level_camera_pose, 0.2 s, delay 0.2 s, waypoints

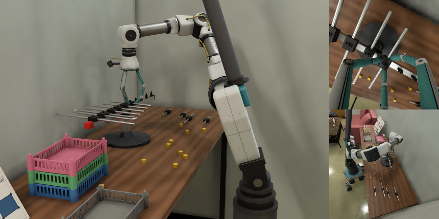R -151 434 1859, 0 100 0, 42 0 91, 28, tips 0 -14 198, 21 12 199, -20 12 199. Base. Camera 597, 0 24 97, 100 0 0
R462609715500600500542500591028t500500500i500500500m500500500 B500500500

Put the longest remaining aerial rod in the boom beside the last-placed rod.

R462609715500600500543500590035t500497500i502501500m496502500
